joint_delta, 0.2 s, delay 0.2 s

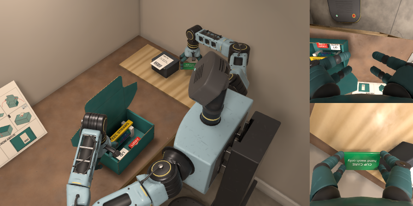R joints 49 76 -57 63 85 -79 -50, 431 -603 84, 0 0 -100, 82 58 0, 79, tips 19 -46 131, 19 50 131, -19 49 131, -19 -46 131. L joints 73 67 -58 133 96 -106 -25, 348 228 255, 0 0 -100, 0 100 0, 41, tips 19 29 113, 19 -29 113, -19 -28 113, -19 28 112. Torso joints 703. Base. Camera -170 674 1311, 37 -56 -74, -83 -56 2

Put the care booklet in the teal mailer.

R548570542660507391562485t500519499i500469498m500470498r500529497 L500500500500500500499500t500500500i500500500m500500500r500500500 B500500500
